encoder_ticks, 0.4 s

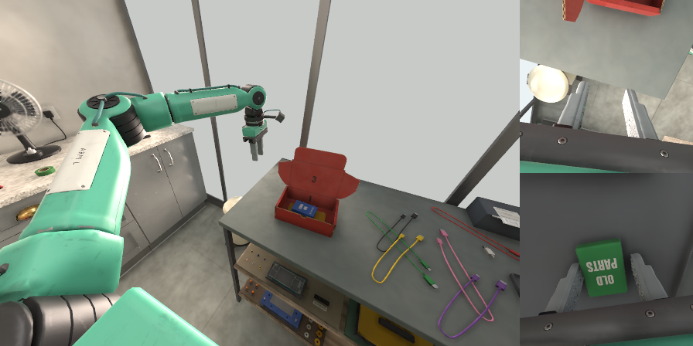R joints 90 65 -108 37 104 -79 -125, 566 -802 16, -1 -1 -100, 100 9 -1, 55. L joints 115 44 -109 81 111 -89 -54, 666 304 226, 1 -8 -100, -100 -3 0, 40. Torso joints 557. Base. Camera 134 38 547, 74 36 -56, 44 -90 0
3070,2787,821,2466,3232,1146,630,55,3359,2550,805,2973,3315,1041,1434,40,557,0,0,2048

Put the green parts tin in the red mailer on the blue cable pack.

3069,2786,820,2464,3230,1143,629,49,3359,2550,805,2973,3315,1041,1434,40,557,0,0,2048
